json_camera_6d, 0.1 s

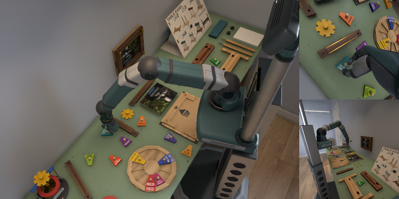R -238 159 1600, -54 33 77, 78 55 31, 3, tips 17 33 124, 18 58 108, 6 44 74. Base. Camera 1424, -3 -60 -80
{"arm": {"position": [-0.238, 0.159, 1.600], "rotation": [0.324, -0.766, 0.555, 0.776, 0.551, 0.307], "gripper": 0.003, "thumb": [0.017, 0.033, 0.124], "index": [0.018, 0.058, 0.108], "middle": [0.006, 0.044, 0.074]}, "base": [0.000, 0.000, 0.000]}

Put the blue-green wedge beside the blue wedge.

{"arm": {"position": [-0.236, 0.166, 1.609], "rotation": [0.325, -0.765, 0.556, 0.776, 0.551, 0.306], "gripper": 0.003, "thumb": [0.017, 0.033, 0.124], "index": [0.018, 0.057, 0.108], "middle": [0.006, 0.044, 0.074]}, "base": [0.000, 0.000, 0.000]}
